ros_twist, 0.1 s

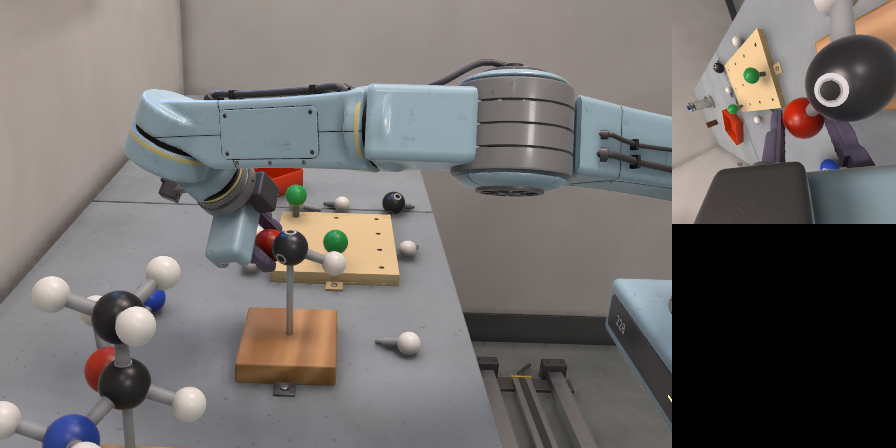R 632 -12 130, -44 -52 -73, 9 78 -62, 38. Base. Camera 554 819 475, 0 -93 -37, -100 -1 3

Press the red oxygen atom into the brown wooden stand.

twist: {linear: {x: 0.003, y: -0.008, z: -0.005}, angular: {x: 0.00, y: 0.00, z: 0.00}}
gripper: {position: 0.000}
cmd_vel: {linear: {x: 0.000, y: 0.000}, angular: {z: 0.00}}
